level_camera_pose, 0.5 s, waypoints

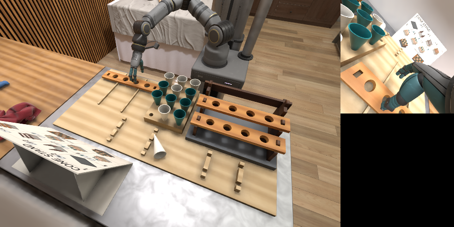R -156 537 698, 0 100 0, -39 0 -92, 70, tips 12 -2 104, 18 80 105, 3 81 105. Base. Camera 636, 1 77 64, 100 -1 0
R461634425500600500461500408070t500500500i500500500m500500500 B500500500

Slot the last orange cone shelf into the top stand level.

R447642433500600500461500408070
